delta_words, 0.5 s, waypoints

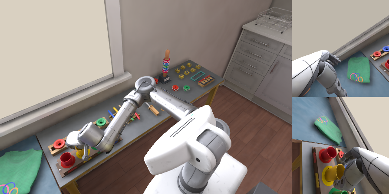R -297 803 474, 5 96 27, -98 0 18, 44, tips 13 20 134, 25 79 135, 7 79 136, -11 47 60. L -515 557 227, 0 100 0, 71 0 -70, 104, tips 9 10 133, 25 -112 135, 7 -113 135, -11 -113 131. Base. Camera 895, 2 69 73, 100 -3 0

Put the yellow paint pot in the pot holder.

R left 1 down 20 tipnear 1 close 14t501512499i499495499m500494498r500499500 L right 0 tipaway 0 B500501500
